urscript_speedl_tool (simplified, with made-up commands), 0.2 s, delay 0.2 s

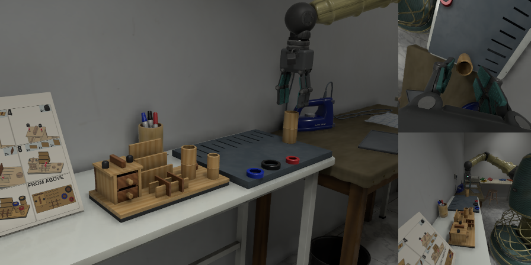R 282 228 1148, -1 100 1, -74 -1 67, 53. Camera 377, 1 28 96, 100 -2 0

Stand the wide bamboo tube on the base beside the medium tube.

speedl(in_tool([0.013, -0.002, 0.066, 0.02, -0.05, -0.02]), a=5)
rq_move(123)
